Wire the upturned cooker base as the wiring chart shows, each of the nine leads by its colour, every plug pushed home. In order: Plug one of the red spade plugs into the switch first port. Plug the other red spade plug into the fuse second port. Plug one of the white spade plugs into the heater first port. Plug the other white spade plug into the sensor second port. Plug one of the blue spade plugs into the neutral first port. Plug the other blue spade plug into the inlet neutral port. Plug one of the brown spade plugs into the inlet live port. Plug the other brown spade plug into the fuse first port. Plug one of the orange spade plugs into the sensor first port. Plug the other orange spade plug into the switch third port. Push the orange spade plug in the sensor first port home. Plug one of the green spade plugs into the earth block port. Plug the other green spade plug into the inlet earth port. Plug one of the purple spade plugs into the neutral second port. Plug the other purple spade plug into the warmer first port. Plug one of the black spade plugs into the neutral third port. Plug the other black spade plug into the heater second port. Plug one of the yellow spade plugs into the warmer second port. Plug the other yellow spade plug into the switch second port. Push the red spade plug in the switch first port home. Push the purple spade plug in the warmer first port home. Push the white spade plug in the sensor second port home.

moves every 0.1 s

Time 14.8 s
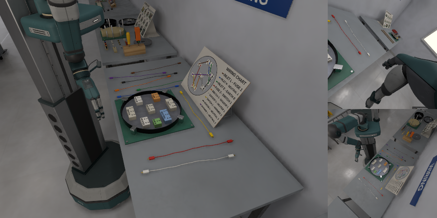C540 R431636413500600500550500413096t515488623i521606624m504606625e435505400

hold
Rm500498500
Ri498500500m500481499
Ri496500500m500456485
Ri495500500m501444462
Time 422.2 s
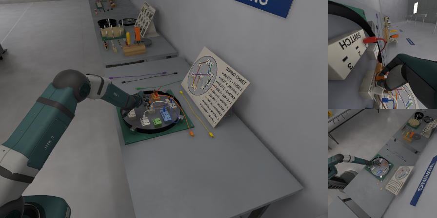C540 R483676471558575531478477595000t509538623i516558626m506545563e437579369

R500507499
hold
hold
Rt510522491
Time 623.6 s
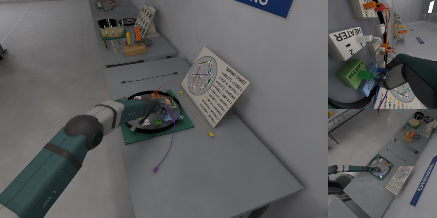C540 R505674452562575521474494596000t515536624i516558626m507544567e450596340

R499503499502502502500t503524491m500500497
R500505499502502502500i504477490m500500497
R500507499502502502500
R500508499502502502500
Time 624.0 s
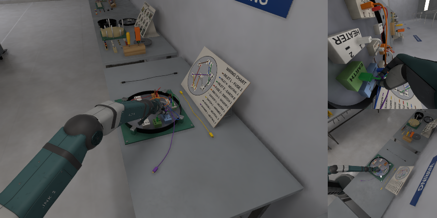C540 R505674451561576522477490597000t513537624i516559626m507544564e450596340

R500510499m500501499
R500511499501501501500
hold
R500508499500501501500
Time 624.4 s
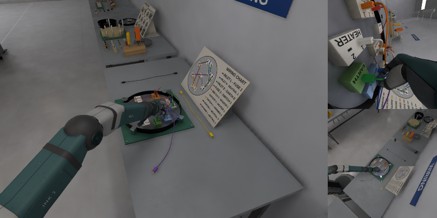C540 R505676451560576524479487597000t511538624i516559626m507545563e450596340

hold
hold
hold
R500504500t506520492i504479491m500500501
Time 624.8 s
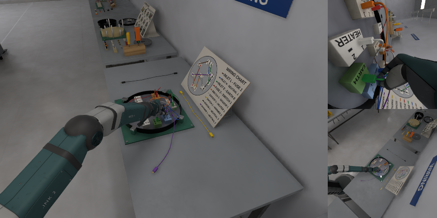C540 R505676451560576524479486597000t511538624i516559626m507545563e450596340

R500502500t505510497i502488496m500498503
R500500500t504498500i500499499m500500506
R499499500t504494500i499503499m500499506
R496495499t504494500i499503499m500500505
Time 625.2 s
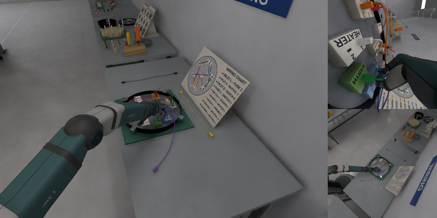C540 R505675451560577523479487597004t514534624i516561625m507544569e450596340

R492489498500499500500t503495500i499503500
R486474496500499501500t501498500m500500502
R484464492498499501500m499500502
R493463480492499501500t499501500m499500502
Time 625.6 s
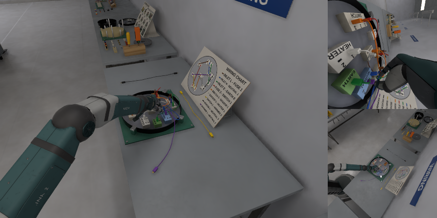C540 R499665449559578523477488597008t516531624i515563625m506543572e447586338

R506472467485499501500i500499500m500500502
R518482455478498502500m500500502
R524490446474498503500
R524495440473497504500
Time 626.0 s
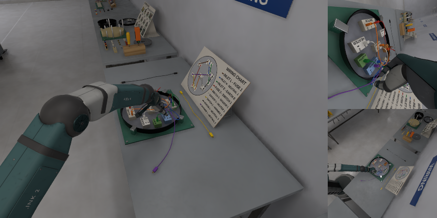C540 R506658429556583500475517595006t515531624i515562625m506543574e449573331

R522497437473497506500
R518498436473496507500
R514498436474495509500
R511498435475495510500
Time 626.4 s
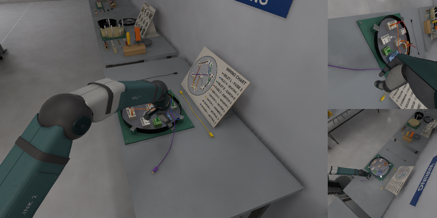C540 R511657402549583474465546582006t515531624i515562625m506543574e453568325

R509498434476495512500
R506499434477495514500
R502499435477494515500
R499499435478494517500
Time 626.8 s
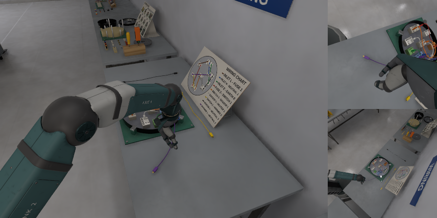C540 R512656375537580452449560561006t515531624i515562625m506543574e458566320

R497498435479494519500
R494499435480494521500
R491499435480494523500
R489499436481494526500
